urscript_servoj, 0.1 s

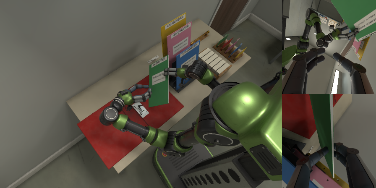R joints -39 0 123 -21 -105 -23, 492 49 1016, 69 44 -58, 15 69 71, 0, tips 0 -8 144, 12 7 146, -12 8 146. L joints 42 2 110 84 -104 -143, 405 246 1122, -12 -99 5, 93 -13 -34, 20, tips 0 19 145, 12 -18 146, -12 -18 146. Torso joints 679. Base. Camera 56 538 1922, 38 -28 -88, -50 -86 5
servoj([-0.6862, -0.0056, 2.1390, -0.3738, -1.8297, -0.3967]) # right
rq_move(255) # right
set_thumb([0.000, -0.008, 0.144]) # right
set_index([0.012, 0.007, 0.146]) # right
set_middle([-0.012, 0.008, 0.146]) # right
servoj([0.7336, 0.0271, 1.9129, 1.4710, -1.8069, -2.5019]) # left
rq_move(214) # left
set_thumb([0.000, 0.019, 0.145]) # left
set_index([0.012, -0.018, 0.146]) # left
set_middle([-0.012, -0.018, 0.146]) # left
set_torso([0.679])
set_base([0.000, 0.000, 0.0000])

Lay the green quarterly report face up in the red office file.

servoj([-0.6960, -0.0260, 2.2104, -0.4298, -1.8081, -0.5475]) # right
set_thumb([0.000, 0.020, 0.125]) # right
set_index([0.012, -0.016, 0.133]) # right
set_middle([-0.012, -0.016, 0.132]) # right
set_base([0.000, 0.000, 0.0001])
